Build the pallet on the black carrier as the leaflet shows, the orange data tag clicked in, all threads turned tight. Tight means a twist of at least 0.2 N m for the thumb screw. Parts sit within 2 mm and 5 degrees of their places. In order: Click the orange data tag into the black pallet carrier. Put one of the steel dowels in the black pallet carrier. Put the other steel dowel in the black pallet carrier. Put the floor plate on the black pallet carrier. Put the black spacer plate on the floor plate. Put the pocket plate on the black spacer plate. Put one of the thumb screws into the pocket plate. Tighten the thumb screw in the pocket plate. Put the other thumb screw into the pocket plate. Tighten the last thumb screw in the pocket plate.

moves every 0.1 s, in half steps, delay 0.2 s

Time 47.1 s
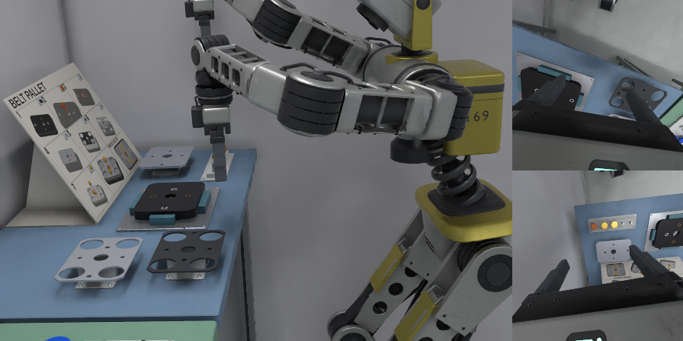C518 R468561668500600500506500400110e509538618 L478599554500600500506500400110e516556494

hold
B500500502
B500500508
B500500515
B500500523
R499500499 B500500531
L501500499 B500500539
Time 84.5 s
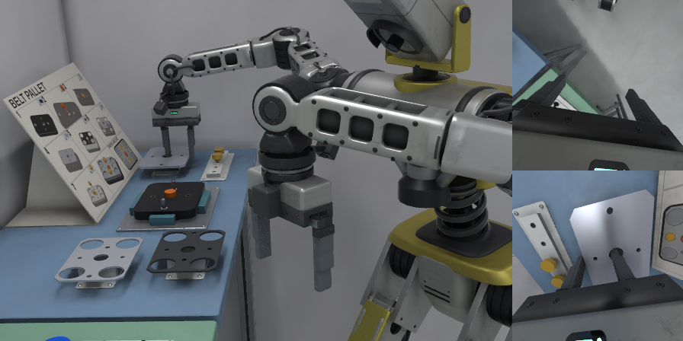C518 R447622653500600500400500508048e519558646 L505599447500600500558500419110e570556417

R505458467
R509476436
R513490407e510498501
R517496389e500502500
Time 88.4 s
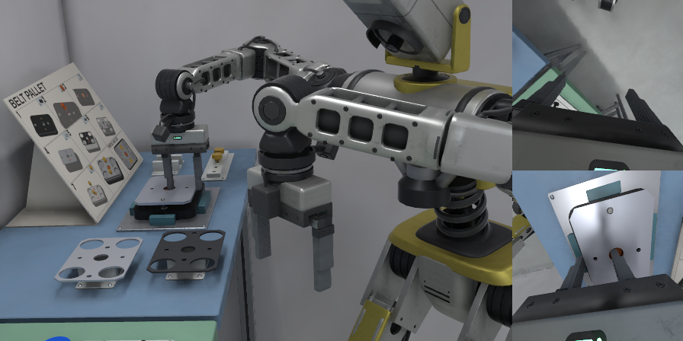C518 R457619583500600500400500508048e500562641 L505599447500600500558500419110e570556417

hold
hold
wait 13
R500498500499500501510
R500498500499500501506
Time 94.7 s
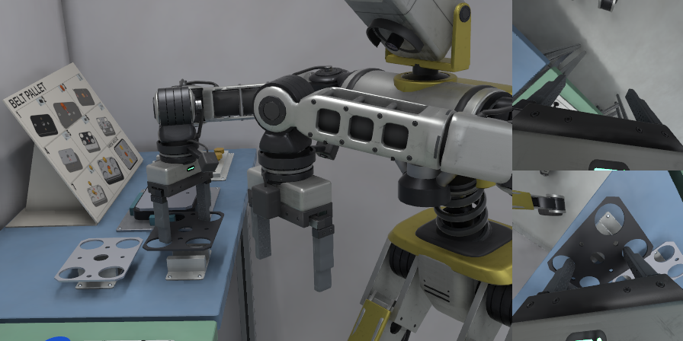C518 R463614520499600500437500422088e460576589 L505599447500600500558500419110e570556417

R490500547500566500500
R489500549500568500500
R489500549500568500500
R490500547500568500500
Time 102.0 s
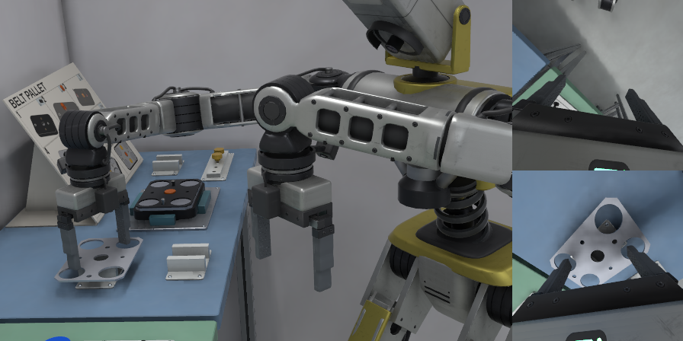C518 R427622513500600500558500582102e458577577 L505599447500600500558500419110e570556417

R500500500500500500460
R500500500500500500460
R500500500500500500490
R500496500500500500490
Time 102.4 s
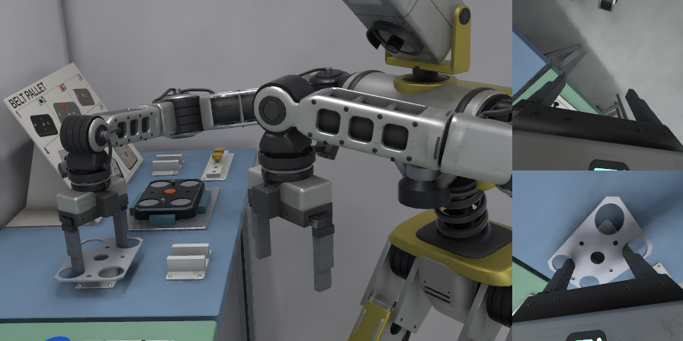C518 R427622513500600500558500582089e459577577 L505599447500600500558500419110e570556417

R500480500500500500490
R502462504
R505456518
R511462539
R520476571
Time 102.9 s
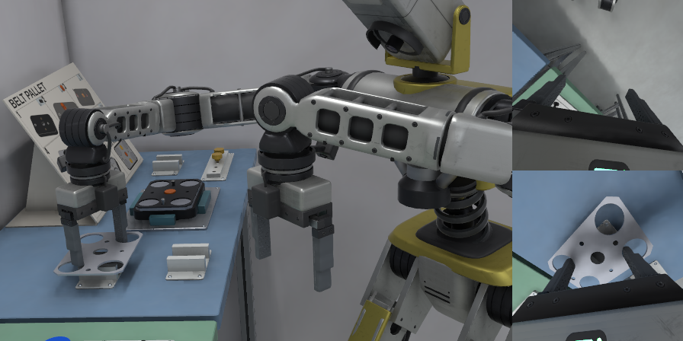C518 R428617513500600500558500582089e458575578 L505599447500600500558500419110e570556417

R530492599
R535500614
R535500617
R536500618
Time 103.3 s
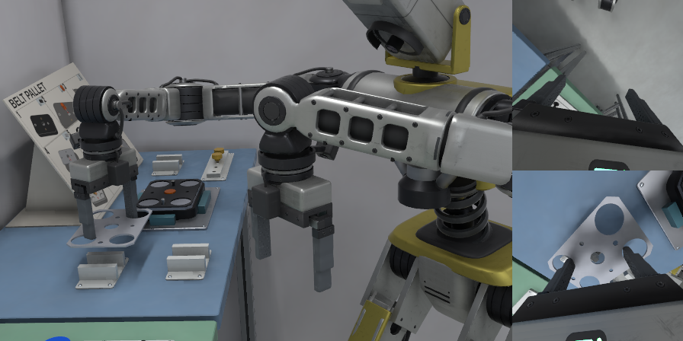C518 R432613527499600500558501582089e460575592 L505599447500600500558500419110e570556417

R535500620
R535500620
R536500618
R536500616
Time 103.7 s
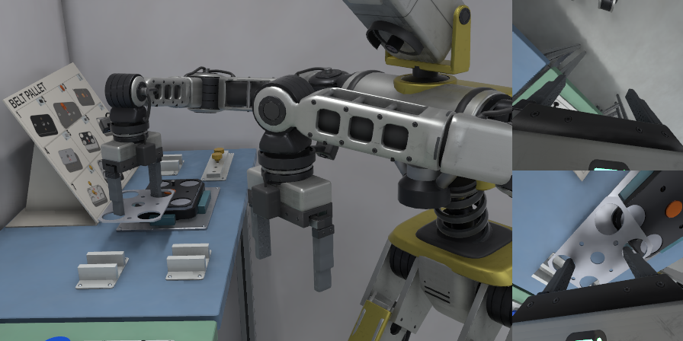C518 R440613556499600500558501582089e475573621 L505599447500600500558500419110e570556417

R530502607
R523508579
R516512552
R508510524
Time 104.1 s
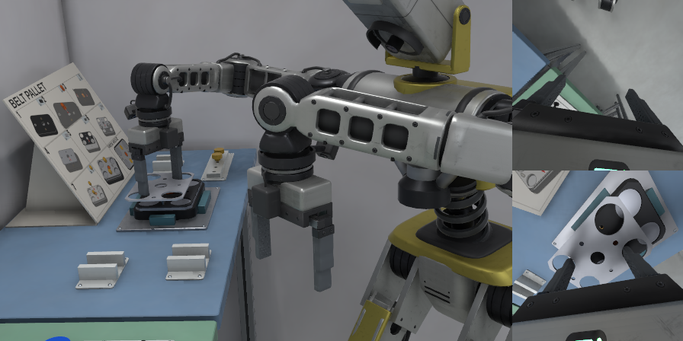C518 R447614579499600500558501582089e492569637 L505599447500600500558500419110e570556417

hold
hold
hold
R497500500
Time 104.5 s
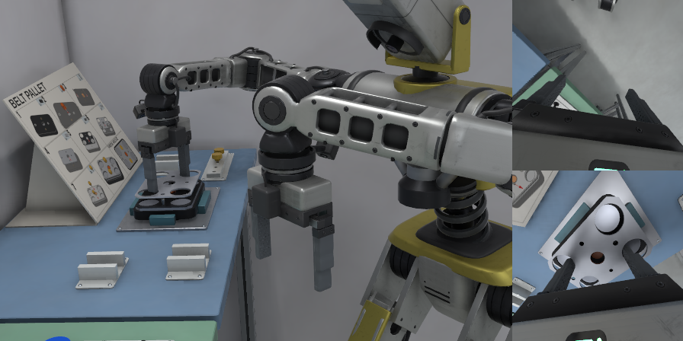C518 R449615584500600500558500582089e495568639 L505599447500600500558500419110e570556417

R497504500
R499508499
R500508500
R500508500
R500508500
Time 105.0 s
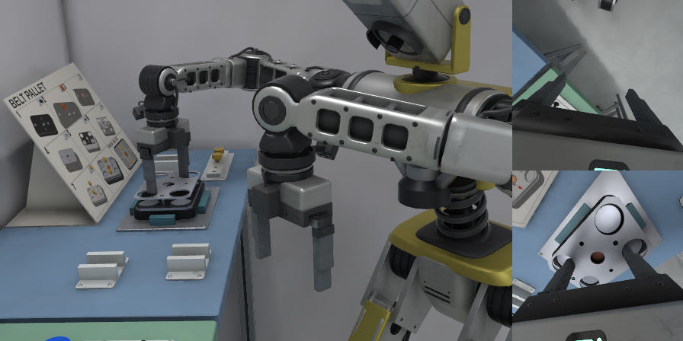C518 R449617584500600500558500582089e495568639 L505599447500600500558500419110e570556417

R500508500
R500508500
R500508500
R500508500
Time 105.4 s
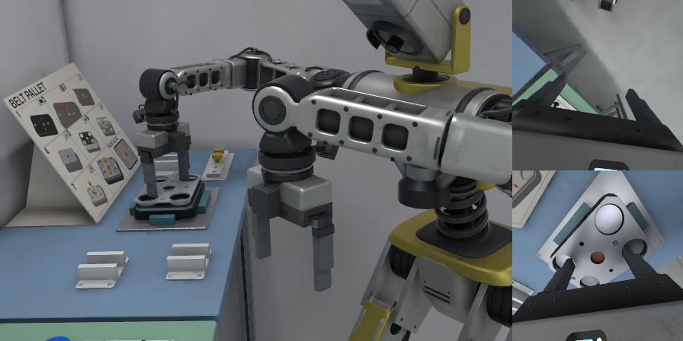C518 R449618584500600500558500582089e495568639 L505599447500600500558500419110e570556417

R500506500
hold
hold
R500502500500500500511
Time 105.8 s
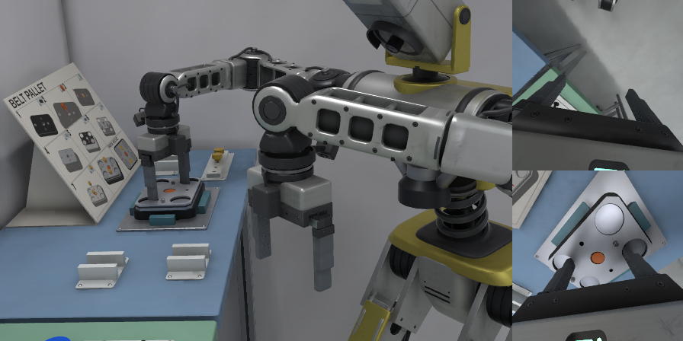C518 R449620584500600500558500582089e495568639 L505599447500600500558500419110e570556417

hold
hold
hold
R500488500
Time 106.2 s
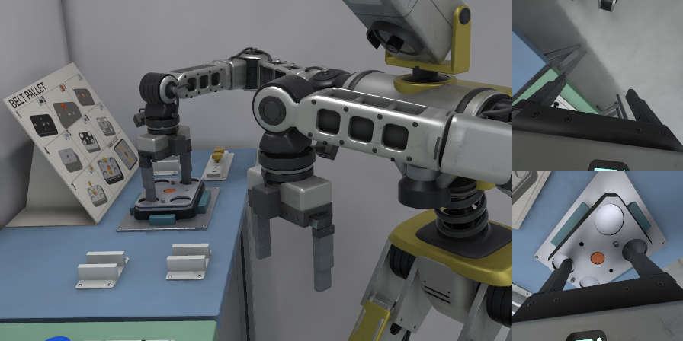C518 R449620584500600500558500582100e495568639 L505599447500600500558500419110e570556417

R500468503
R504458514500488500500
R510462531500468500500
R514476547500452500500e538498521
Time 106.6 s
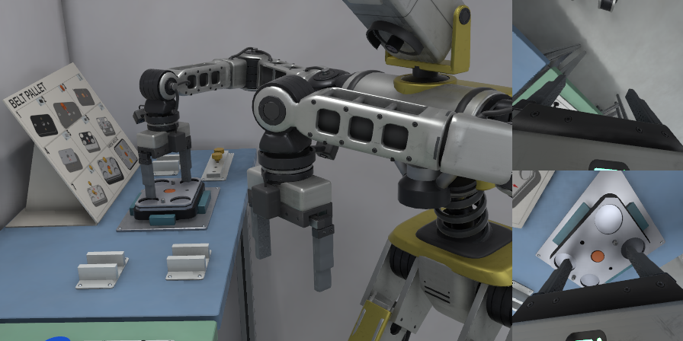C518 R449615584500600500557500582100e496568639 L505599447500600500558500419110e570556417

R517490559500440500500e551496524
R521500564500436500460e557496524
R522504565501434499460
R521502564500434500460
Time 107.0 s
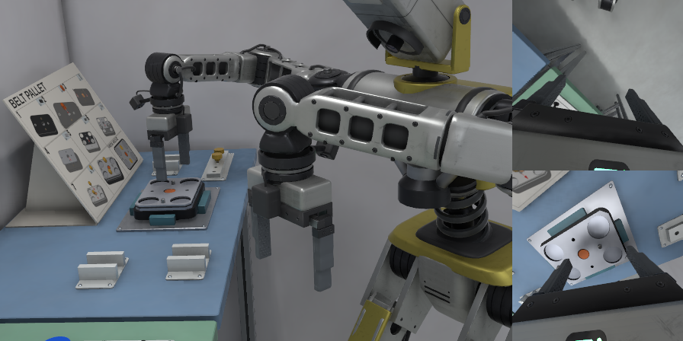C518 R452611595500600500523500597100e506567644 L505599447500600500558500419110e570556417

R521502564500434500485
R522502565500434500500
R522502565500434500500e549506509
R521502564500434500500
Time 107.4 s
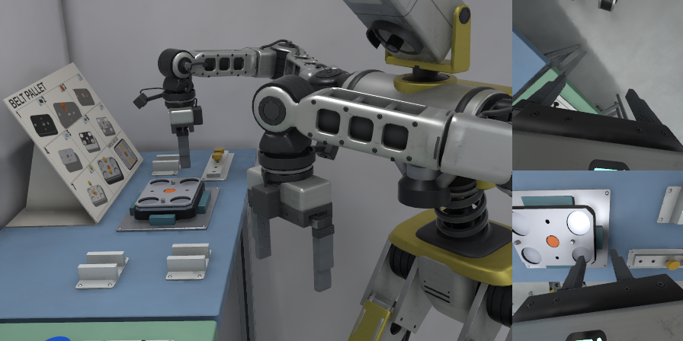C518 R457612609500600500474500597045e519566647 L505599447500600500558500419110e570556417

R519502566501432499500
R521502567501432499500
R522502565500434500500e541506502
R521502564500434500500e541508502
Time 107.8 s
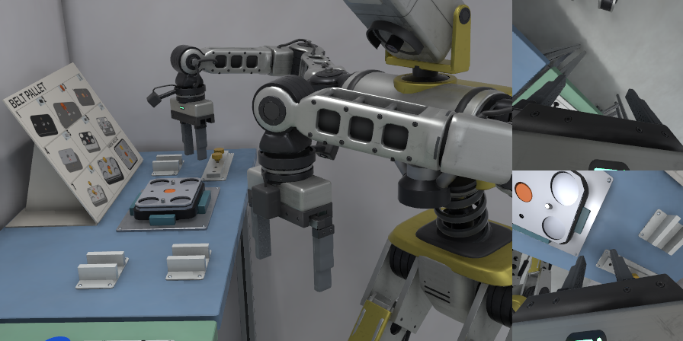C518 R461612623500600500431500572045e529567649 L505599447500600500558500419110e570556417

R521502564501434501500e533506500
R521504564500438500500e533506500
R521510564500444500500e525508499
R517514559500458500500
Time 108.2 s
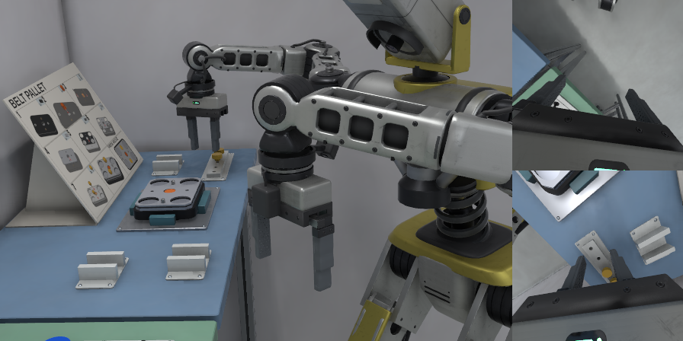C518 R466613637500600500405500532045e537568649 L505599447500600500558500419110e570556417

R515518549
R510514533
R505508515
hold
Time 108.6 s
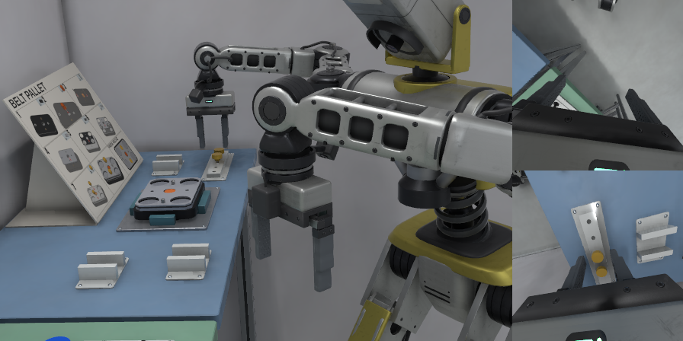C518 R469615648500600499400500508045e541569648 L505599447500600500558500419110e570556417

hold
hold
hold
R500514500501498501500
R500528500
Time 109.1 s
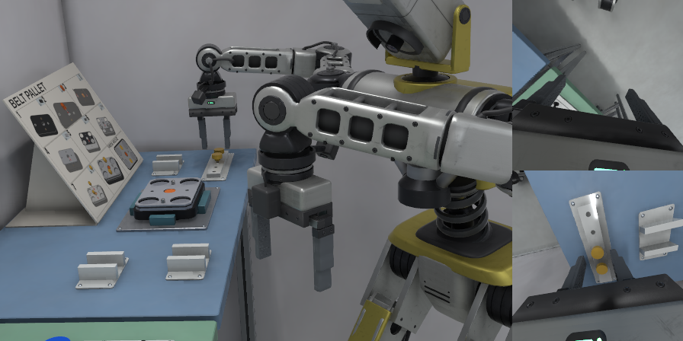C518 R470616650500600499400500509045e542569648 L505599447500600500558500419110e570556417

R500532500
R500526500
R500514500
R500504500500500500460
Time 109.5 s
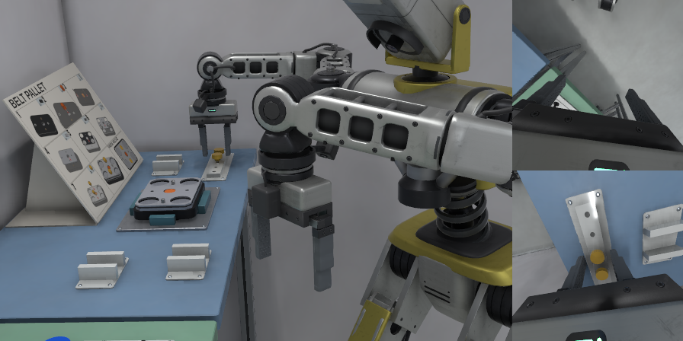C518 R470622650500600500400500508045e542570648 L505599447500600500558500419110e570556417

R500500500500500500460
R500500500500500500460
hold
R500500500500500500464
hold
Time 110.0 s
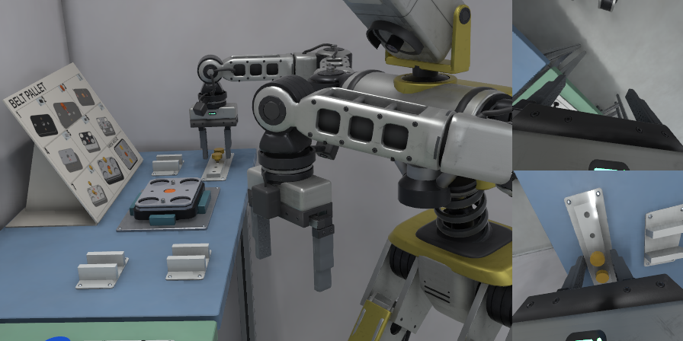C518 R470623650500600500400500508024e542571648 L505599447500600500558500419110e570556417

R500496500
R500476500e497500500
R498454496e494496500
R489436474e483486501
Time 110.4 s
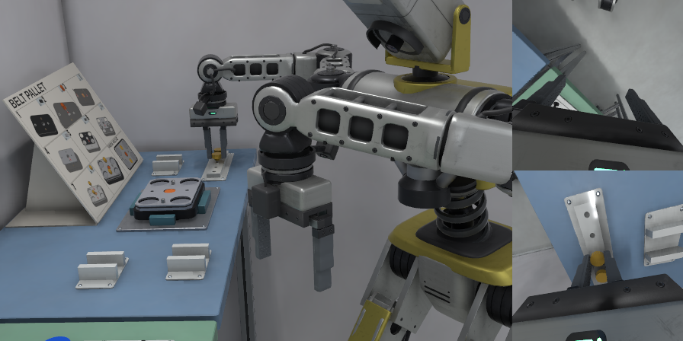C518 R470621650500600500400500508024e542570648 L505599447500600500558500419110e570556417

R477432450500496500500e469476502
R470456435501472499500e462468501
R466486427501446499500e455474500
R463500424500434500500e452492500
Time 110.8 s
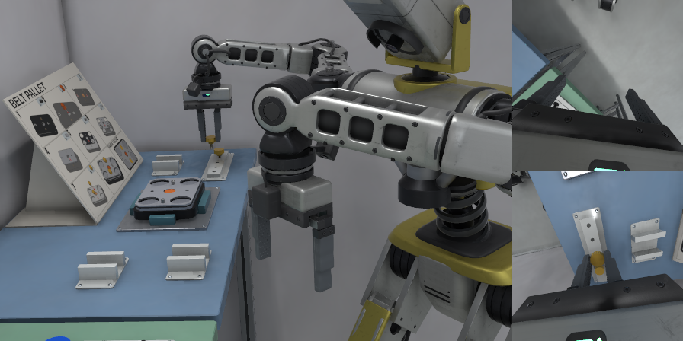C518 R466609641500600501400500499024e537566649 L505599447500600500558500419110e570556417

R465500423499432499500e449506500
R466500424499432499500
R465500425500432500500
R463500424500432500500
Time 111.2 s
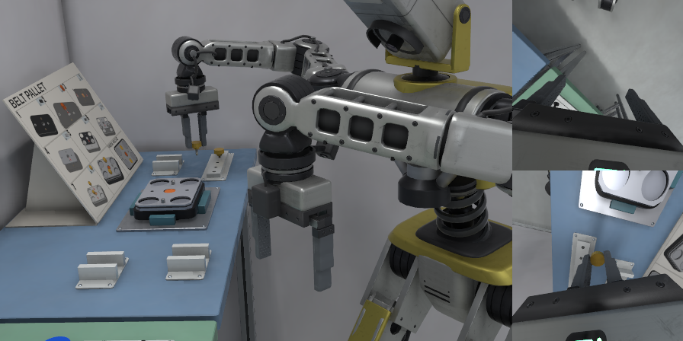C518 R458609624500600501413501451024e525565648 L505599447500600500558500419110e570556417

R465500423500432500500
R466500424500432500500
R465500425499432501500
R465500425497432500500
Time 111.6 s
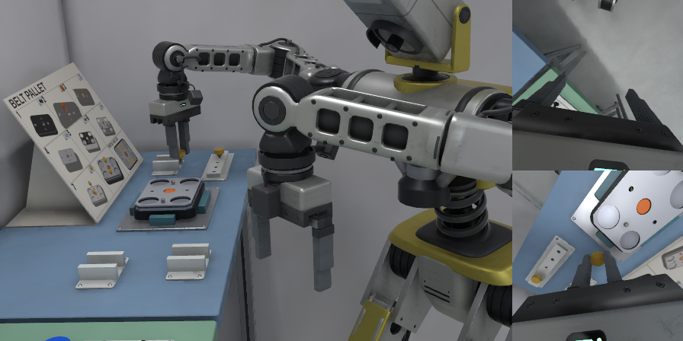C518 R450609608500600501449501414024e510566645 L505599447500600500558500419110e570556417

R465500425500432500500
R466500427500434500500
R469502432500440500500
R479510452500458500500
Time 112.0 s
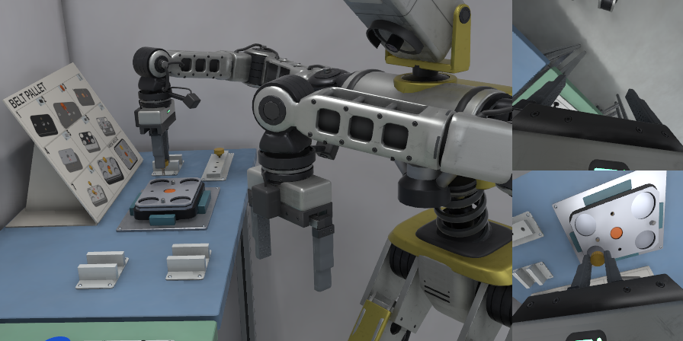C518 R443609592500600500497500400024e495568639 L505599447500600500558500419110e570556417

R487518472500476500500
R494514489500490500500
hold
hold
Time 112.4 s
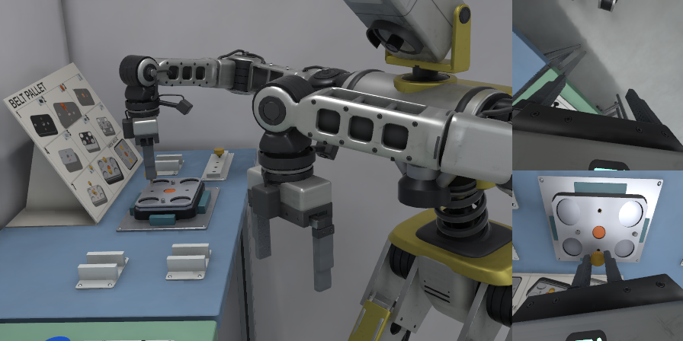C518 R439611585500600501519501402024e489570635 L505599447500600500558500419110e570556417

hold
R501502501499500501500
R500508500
R500510500
R500510500
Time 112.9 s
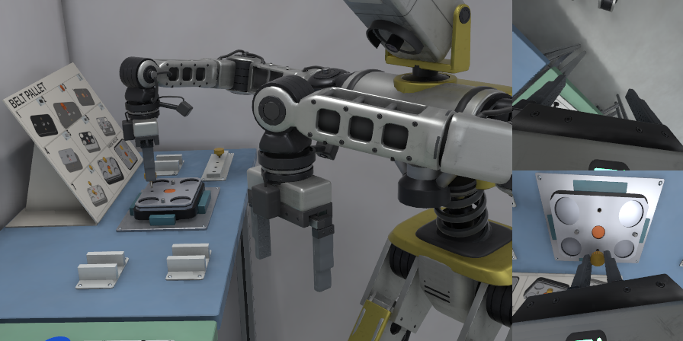C518 R440612585500600500519500402024e489569635 L505599447500600500558500419110e570556417

R500510500
R500510500
R500508500
R500508500
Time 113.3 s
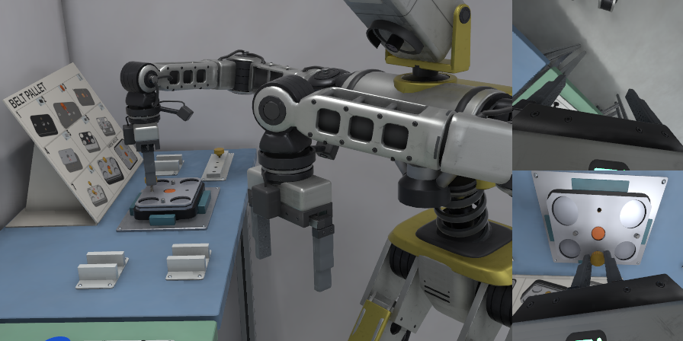C518 R439614584500600500519500402024e490569635 L505599447500600500558500419110e570556417

R500510500
R500510500
R500508500
R499506501
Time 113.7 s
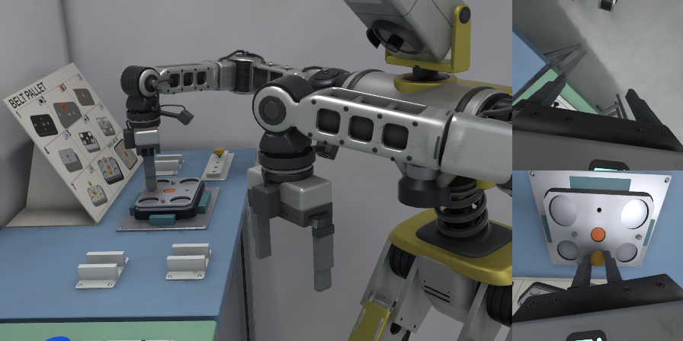C518 R440616584500600500519500402024e490569635 L505599447500600500558500419110e570556417

hold
hold
R500500500
hold
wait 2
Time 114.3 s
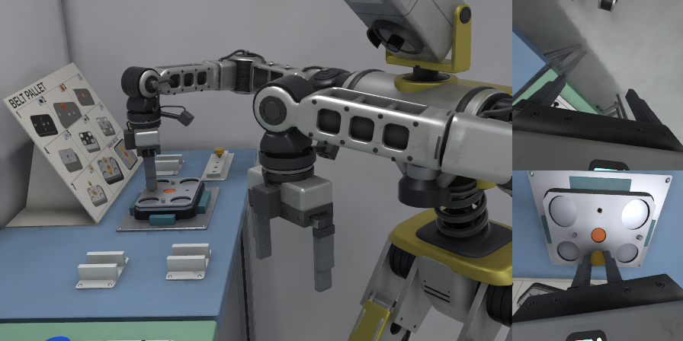C518 R440616584500600500519500402024e490569636 L505599447500600500558500419110e570556417

R499504501500546500500
R499506501499592499500
R499506501499612499500
R500506500500614500500
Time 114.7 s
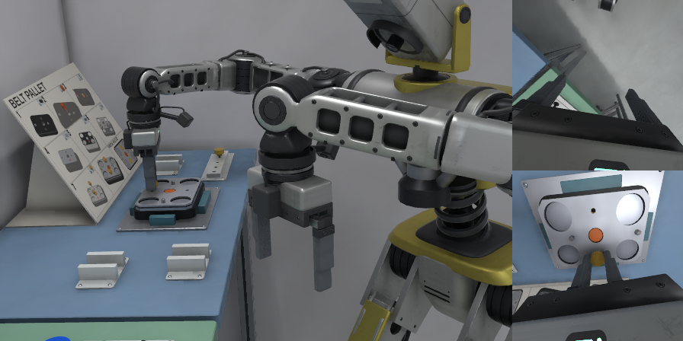C518 R440616584500600500487500401024e490569635 L505599447500600500558500419110e570556417

R500506500500614500500
R499506501497614500500
R499506501499614501500
R499506501500614500500
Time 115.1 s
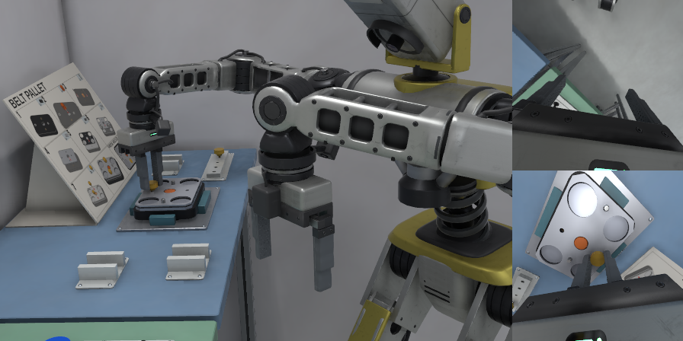C518 R440617584500600500417500444024e490569636 L505599447500600500558500419110e570556417

R497506500500614500500
R499506501500614500500
R499506501500614500500
R499506501500614500500
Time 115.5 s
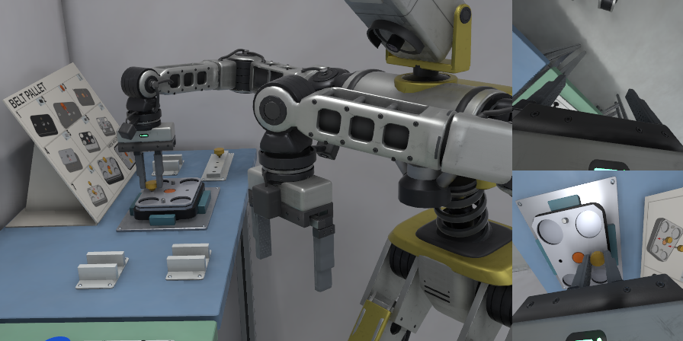C518 R440617584500600500403500524024e490569635 L505599447500600500558500419110e570556417

R497506500499614501500
R497506500500614500500
R497506500500614500500
R499506501499614501500
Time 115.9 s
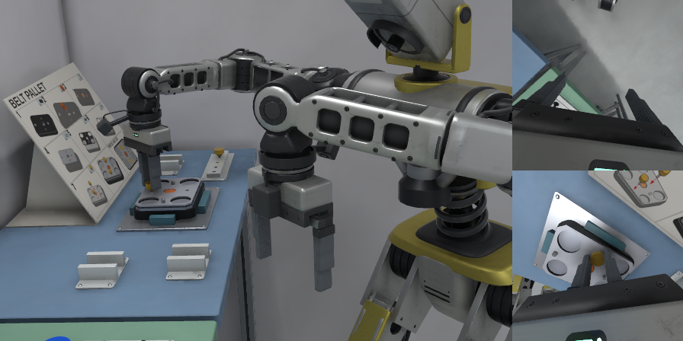C518 R440617584500600500453500588024e490569635 L505599447500600500558500419110e570556417

R499506501499614501500
R499506501499612499500e499504501
R497506500499612499500
R497506500499614499500
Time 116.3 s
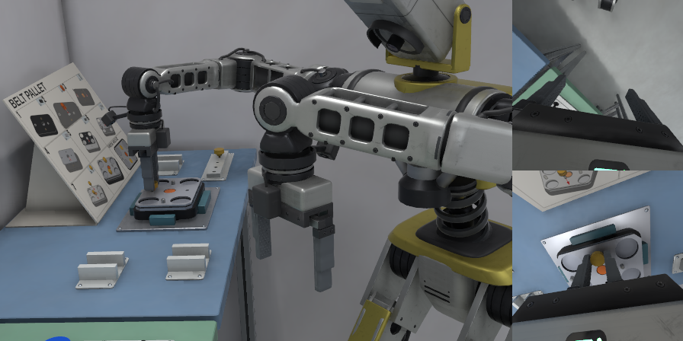C518 R440617584500600500534500594024e490569636 L505599447500600500558500419110e570556417

R497506500500614500500
R499506501500614500500
R499506501499614501500
R499506501500606500500
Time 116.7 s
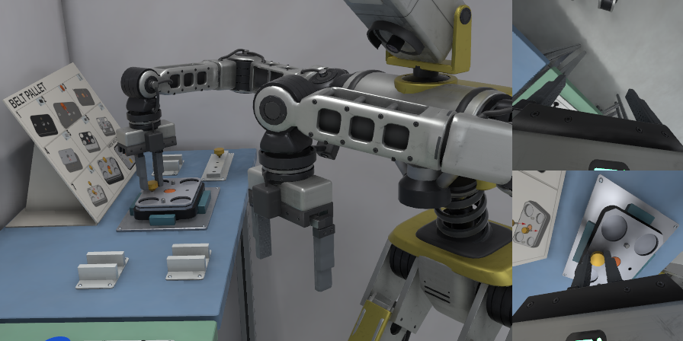C518 R440617584500600500592500538024e490569635 L505599447500600500558500419110e570556417

R499506501500568500500
hold
hold
R499506501500502500500
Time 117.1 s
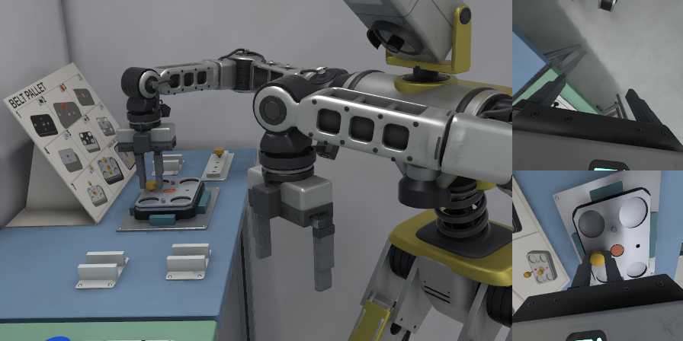C518 R440617584500600500599500488024e490569636 L505599447500600500558500419110e570556417

hold
hold
R500500500
hold
hold
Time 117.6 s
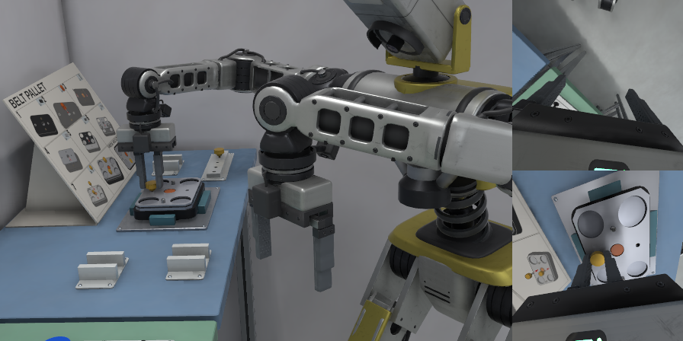C518 R440617584500600500599500488024e490569635 L505599447500600500558500419110e570556417

hold
R499502501500454500510
R499506501500406500500
R499506501500388500500
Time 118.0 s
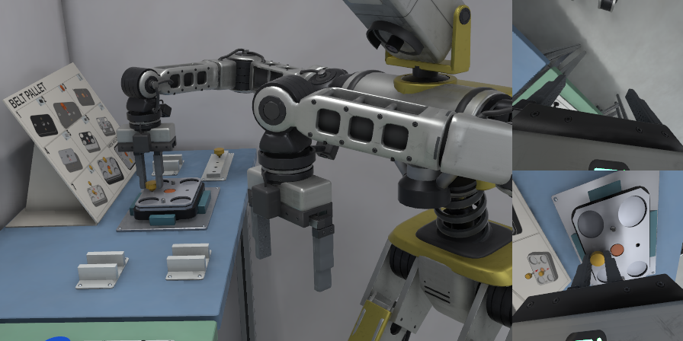C518 R440617584500600500600500501024e490569636 L505599447500600500558500419110e570556417

R499502499500388500500
R500498497499388501500
R500500500500388500500
R501500501501388501500
